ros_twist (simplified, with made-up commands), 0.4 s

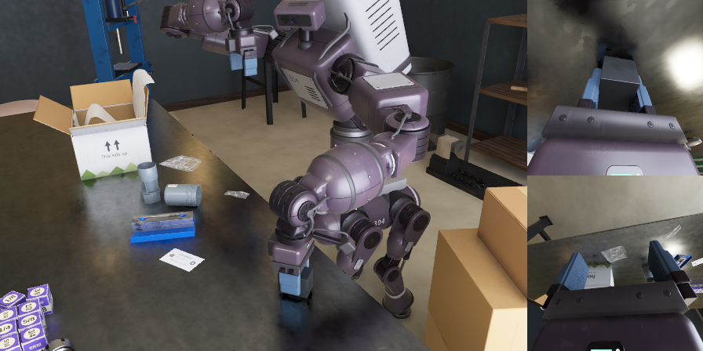R 459 7 296, 0 0 -100, 0 100 0, 94. L 669 674 23, 0 -1 -100, 76 65 0, 40. Camera 1031 1315 602, -39 -82 -43, -89 45 -4

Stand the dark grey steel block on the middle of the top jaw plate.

right_twist: {linear: {x: 0.000, y: 0.000, z: 0.000}, angular: {x: 0.00, y: 0.00, z: 0.00}}
right_gripper: {position: 0.094}
left_twist: {linear: {x: 0.000, y: 0.000, z: 0.026}, angular: {x: 0.00, y: 0.00, z: 0.00}}
left_gripper: {position: 0.000}
